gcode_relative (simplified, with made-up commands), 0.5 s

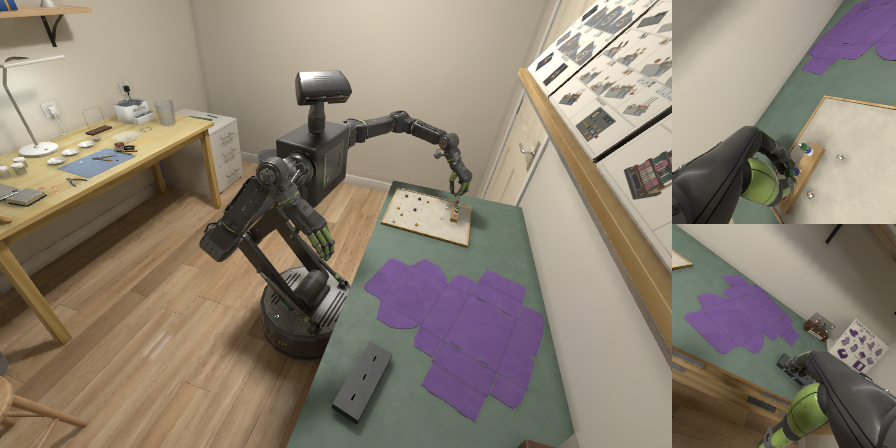R 256 -440 251, 0 0 -100, 100 0 0, 96, tips 15 -12 123, 21 106 124, 4 106 125, -13 107 122, -28 104 102. L 548 319 115, 0 0 -100, -94 35 0, 8, tips 15 -33 124, 24 -56 126, 7 -56 125, -10 -42 57, -21 -42 52. Base. Camera 588 -1036 835, -32 73 -60, 89 45 6

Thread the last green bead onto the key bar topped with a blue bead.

T1 G91 G1 X0.4 Y-0.2 Z-0.1
T2 G91 G1 X21.0 Y3.3 Z0.0 A0.0 B0.0 C0.0 S0.0
